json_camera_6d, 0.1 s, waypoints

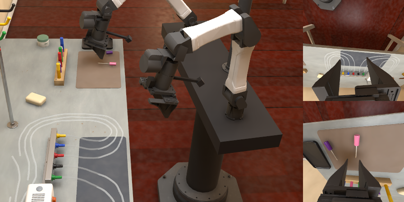R -222 -210 2032, -32 66 68, -11 69 -72, 32. L 41 24 1526, -32 79 52, 30 61 -74, 75. Camera 1163, 5 -78 -62
{"right": {"position": [-0.222, -0.210, 2.032], "rotation": [0.942, 0.303, 0.143, -0.113, 0.688, -0.716], "gripper": 0.032}, "left": {"position": [0.041, 0.024, 1.526], "rotation": [0.899, 0.077, 0.430, 0.300, 0.607, -0.736], "gripper": 0.075}}

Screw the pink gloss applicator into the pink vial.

{"right": {"position": [-0.174, -0.199, 2.035], "rotation": [0.990, 0.122, 0.071, -0.022, 0.630, -0.776], "gripper": 0.032}, "left": {"position": [0.042, 0.025, 1.526], "rotation": [0.900, 0.074, 0.430, 0.302, 0.607, -0.736], "gripper": 0.075}}
